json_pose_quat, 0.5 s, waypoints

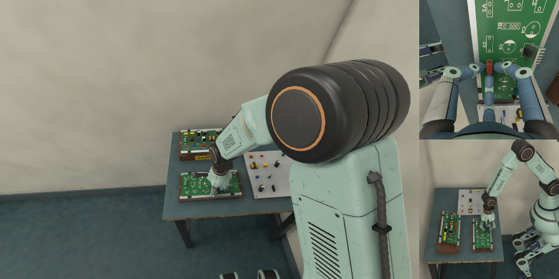R 385 148 31, 2 4 -100, 86 -50 0, 20, tips 0 -18 146, 16 9 146, -15 9 146. Base. Camera 55 204 685, 68 -5 -73, -7 -100 0
{"arm": {"position": [0.385, 0.148, 0.031], "rotation": [0.013, -0.866, -0.499, -0.019], "gripper": 0.020, "thumb": [0.000, -0.018, 0.146], "index": [0.016, 0.009, 0.146], "middle": [-0.015, 0.009, 0.146]}, "base": [0.000, 0.000, 0.000]}

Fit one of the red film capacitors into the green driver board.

{"arm": {"position": [0.386, 0.148, 0.040], "gripper": 0.022, "thumb": [0.000, -0.019, 0.146], "index": [0.017, 0.009, 0.146], "middle": [-0.017, 0.009, 0.147]}}
